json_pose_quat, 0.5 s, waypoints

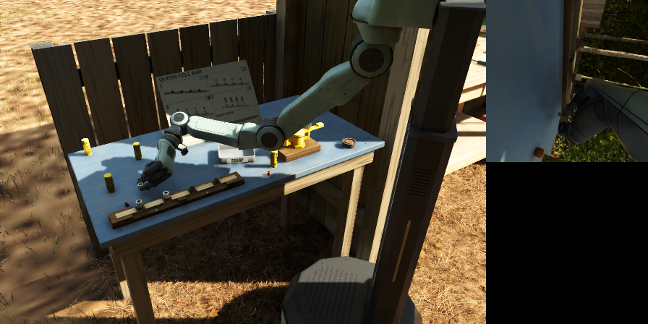R 735 301 877, 57 65 -50, -74 67 3, 5, tips 19 40 148, 21 72 150, 8 55 76, -14 51 67. Base. Camera -4 1171 1641, 33 -78 -53, -93 -38 -2
{"arm": {"position": [0.735, 0.301, 0.877], "rotation": [0.451, -0.343, 0.795, 0.215], "gripper": 0.005, "thumb": [0.019, 0.040, 0.148], "index": [0.021, 0.072, 0.150], "middle": [0.008, 0.055, 0.076], "ring": [-0.014, 0.051, 0.067]}, "base": [0.000, 0.000, 0.000]}

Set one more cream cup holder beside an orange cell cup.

{"arm": {"position": [0.735, 0.302, 0.859], "gripper": 0.000, "thumb": [0.020, 0.049, 0.145], "index": [0.023, 0.063, 0.147], "middle": [0.008, 0.054, 0.076], "ring": [-0.014, 0.051, 0.068]}}
